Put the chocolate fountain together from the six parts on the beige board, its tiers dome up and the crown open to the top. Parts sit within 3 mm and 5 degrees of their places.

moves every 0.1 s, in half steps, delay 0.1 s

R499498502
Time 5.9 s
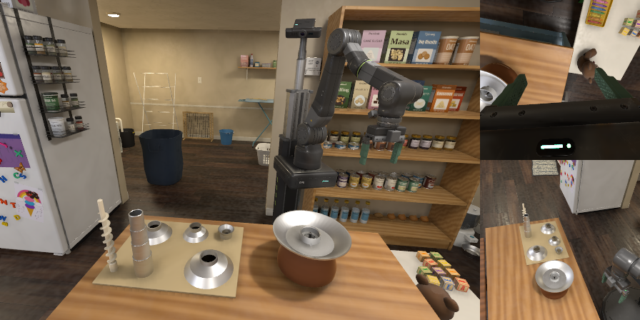C521 R624573442500600500599500516110e609471522

B500496500
B502487500
B504474500
B505461500
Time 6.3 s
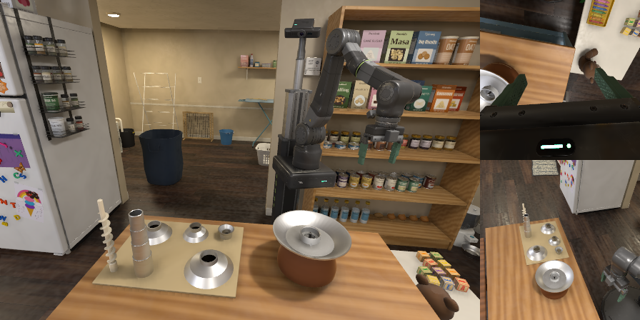C521 R621573441500600500599500516110e607471521

B505451499
B506445499
B507441499
R502500501 B508440500
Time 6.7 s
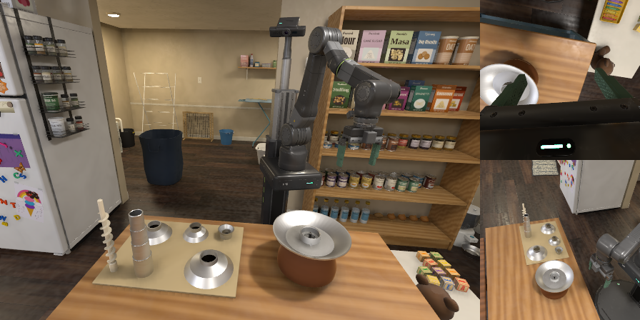C521 R598573435500600500599500516110e587471516

B508441500
B507446499
B506453499
B504463500
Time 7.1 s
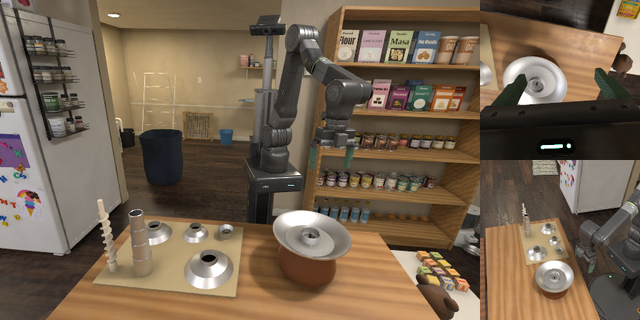C521 R573573427500600500599500516110e562471508

B503475500
B501489500
hold
hold
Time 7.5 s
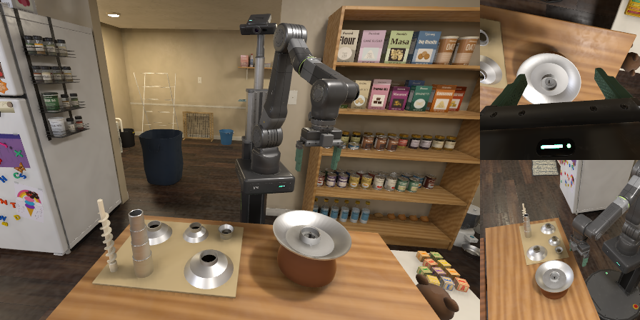C521 R565573425500600500599500516110e550471505

hold
hold
hold
hold
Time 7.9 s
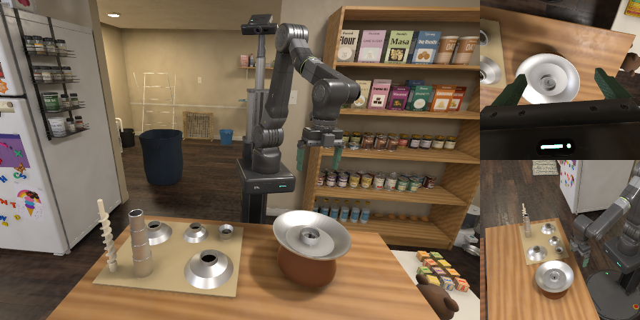C521 R565573425500600500599500516110e551471505

R471504499500504500500
R439508495503512500500
R414512492510530500500
R401516492517548500460
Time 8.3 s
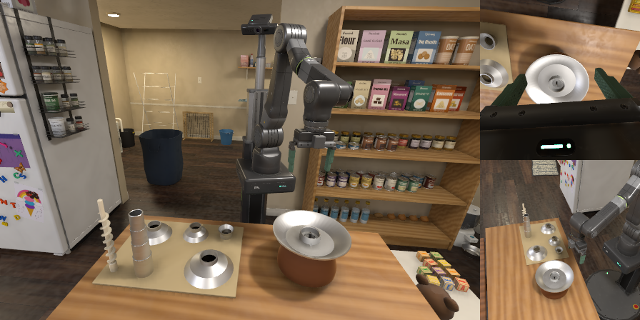C521 R556574424500600502600499509110e549471504

R405516495521564498500
R414514496522574497500
R419512495523578492500
R425512495521578488500
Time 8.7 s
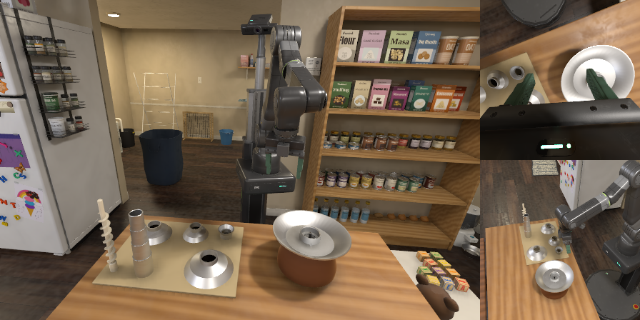C521 R536578422508598517591499459073e543474494

R428512494521576485500
R429510492517576483500
R428510490514578481500
R428510487511578478500
